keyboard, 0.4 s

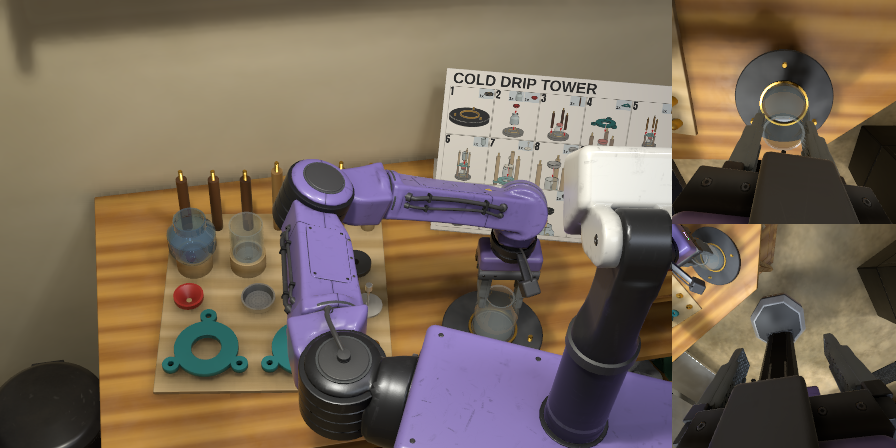R 444 969 778, 0 100 0, 96 0 -28, 94. L 292 1271 998, 0 100 0, 100 0 0, 47. Base. Camera 1377, 2 74 67, 100 -2 0

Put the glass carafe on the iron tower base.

L> f1 z12
